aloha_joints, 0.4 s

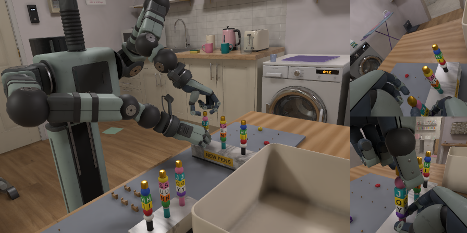R joints 88 23 79 98 23 23 -17, 540 104 67, -6 74 -67, 100 8 0, 2, tips 13 28 105, 13 49 106, 6 37 57, -8 35 51. L joints 138 1 46 102 66 -8 58, 541 109 144, 21 -15 -97, -58 -82 0, 15, tips 14 -20 91, 14 -59 91, 5 -37 62, -9 -34 55. Torso joints 643. Base. Camera 1003 -510 410, -65 69 -32, 74 67 -8
[2.401, 0.018, 0.795, 1.781, 1.157, -0.135, 1.016, 0.19, 0.014, -0.020, 0.091, 0.014, -0.059, 0.091, 0.005, -0.037, 0.062, -0.009, -0.034, 0.055, 1.544, 0.402, 1.381, 1.704, 0.393, 0.403, -0.296, 0.03, 0.013, 0.028, 0.105, 0.013, 0.049, 0.106, 0.006, 0.037, 0.057, -0.008, 0.035, 0.051, 0.643, 0.000, 0.000, 0.000]

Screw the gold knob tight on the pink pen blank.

[2.389, -0.011, 0.796, 1.750, 1.183, -0.166, 1.054, 0.13, 0.014, -0.022, 0.090, 0.014, -0.058, 0.092, 0.005, -0.037, 0.062, -0.009, -0.034, 0.055, 1.544, 0.403, 1.380, 1.705, 0.393, 0.403, -0.296, 0.00, 0.012, 0.032, 0.104, 0.013, 0.044, 0.105, 0.005, 0.037, 0.057, -0.008, 0.034, 0.050, 0.643, 0.000, 0.000, 0.000]
